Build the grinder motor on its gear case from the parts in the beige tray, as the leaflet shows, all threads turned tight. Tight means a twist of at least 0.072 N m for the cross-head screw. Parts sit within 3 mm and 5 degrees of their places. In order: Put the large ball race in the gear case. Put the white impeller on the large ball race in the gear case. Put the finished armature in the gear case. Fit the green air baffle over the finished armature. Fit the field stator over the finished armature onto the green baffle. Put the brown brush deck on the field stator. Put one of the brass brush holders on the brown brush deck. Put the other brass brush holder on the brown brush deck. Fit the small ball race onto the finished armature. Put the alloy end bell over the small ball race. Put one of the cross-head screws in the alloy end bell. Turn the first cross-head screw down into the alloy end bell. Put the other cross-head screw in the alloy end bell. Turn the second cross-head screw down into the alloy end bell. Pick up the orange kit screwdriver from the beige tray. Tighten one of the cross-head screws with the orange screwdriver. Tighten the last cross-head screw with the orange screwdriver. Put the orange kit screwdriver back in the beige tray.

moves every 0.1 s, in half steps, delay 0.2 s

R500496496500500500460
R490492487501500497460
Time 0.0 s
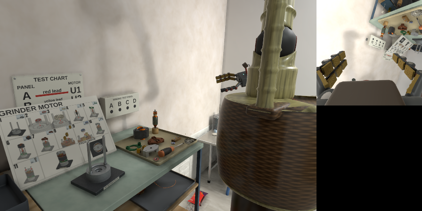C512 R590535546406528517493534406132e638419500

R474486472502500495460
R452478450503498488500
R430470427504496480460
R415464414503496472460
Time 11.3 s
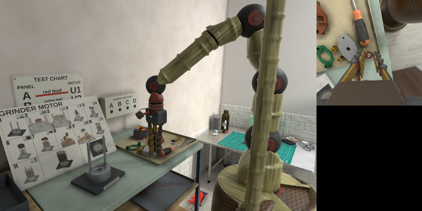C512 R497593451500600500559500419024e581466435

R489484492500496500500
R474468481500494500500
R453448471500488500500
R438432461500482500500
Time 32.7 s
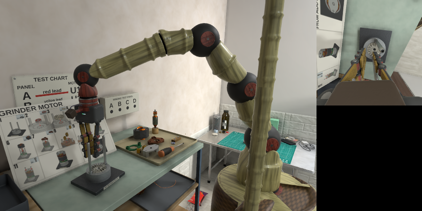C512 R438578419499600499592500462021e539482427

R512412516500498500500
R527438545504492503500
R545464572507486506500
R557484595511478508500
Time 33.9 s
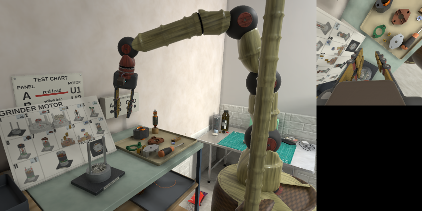C512 R462554463483597518599517502037e574466435

R563496612530464503500
R564496614532466503500
R564496614532466503500
R565496611529470502500
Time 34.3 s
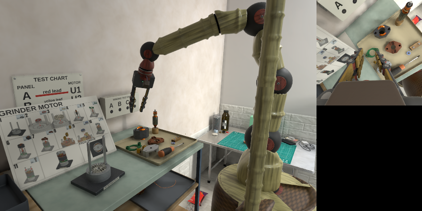C512 R475554486473591530594518530037e589464434

R565496611529472500500
R565494611526476499500
R562498610523480498500
R553508599520486500500
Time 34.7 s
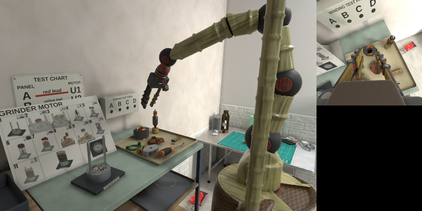C512 R486554506464584540585512551037e599464432

R540522581515490500500
R519530551
R504532527
R498520510504500498500
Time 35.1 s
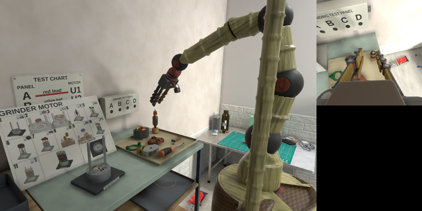C512 R498556529458577547577502564037e599464432

hold
hold
hold
hold
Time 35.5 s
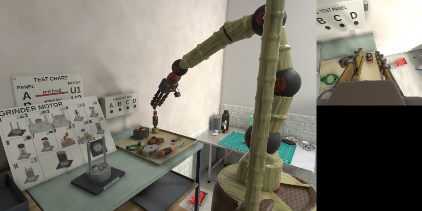C512 R498561533459577549576500565037e597465435

hold
hold
hold
R499510503
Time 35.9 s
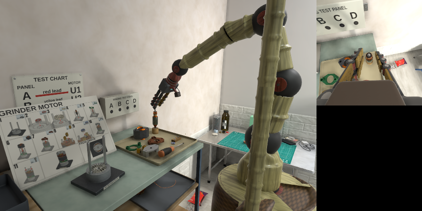C512 R498561533459577549576500565037e597465435

R495526504499500503500
R493536508
R493534510
R495526509
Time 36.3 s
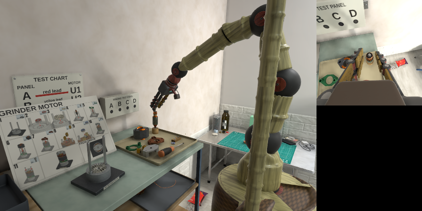C512 R497564534458577549576501565037e595465437

R498520505
R501508502
hold
hold
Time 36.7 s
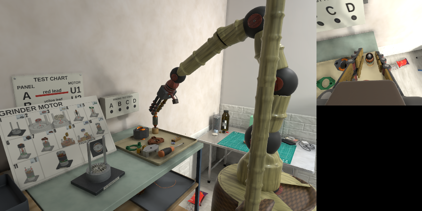C512 R496570535458577549576501565037e591466440

R502498499500500500473
hold
hold
hold
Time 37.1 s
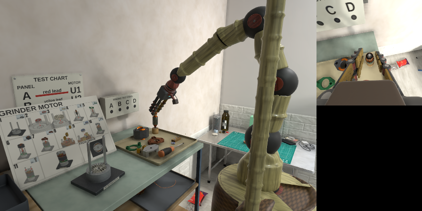C512 R495571535458577549576501565037e591466440

hold
hold
hold
hold
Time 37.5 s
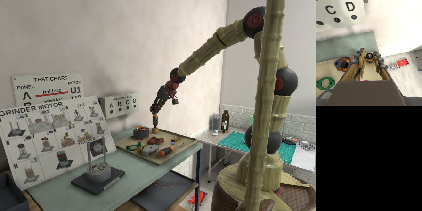C512 R495571535458577549576501565023e591466440

R503492501
R504474500
R504452500
R504440500
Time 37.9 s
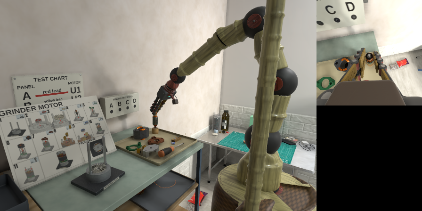C512 R495570535458577548576501564023e591466440

R504444498
R503464501
hold
hold
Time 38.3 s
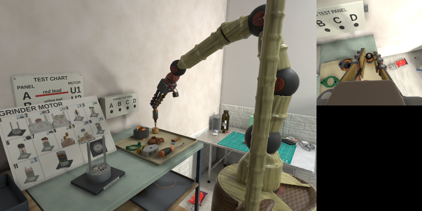C512 R496561535458577548576501565023e594465437

R502496499
R502492495
R496482482
R488472464500498500500
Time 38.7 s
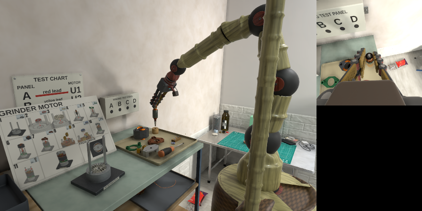C512 R496560535458577548576501565023e595465437

R474460435500494500500
R464452413500492500500
R457452399500490500500
R454456391498488501500
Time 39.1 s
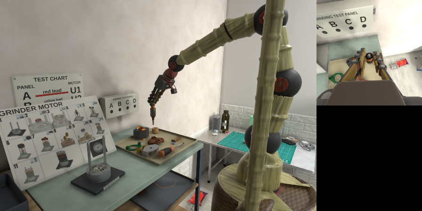C512 R491554526457577548575501566023e597464434

R454462387497486499500
R453464385497486499500
R451466386498484501500
R451464386498484501500
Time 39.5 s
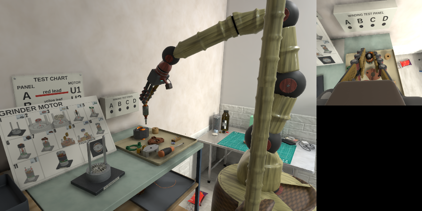C512 R483547506455577545570500571023e603464430

R453464385496484502500
R452464383496484502500
R452466383498482501500
R453466385498482501500
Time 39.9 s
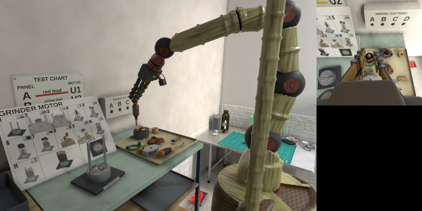C512 R471540479451578538562501579023e605464430

R451464386498484501500
R451464386499484503500
R452466383499484503500
R453464385499486503500
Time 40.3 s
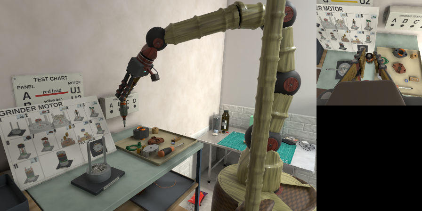C512 R461533455447578533553501585023e601464431

R453462385499488503500
R452466388499488503500
R459482402499490503500
R468500422499492503500
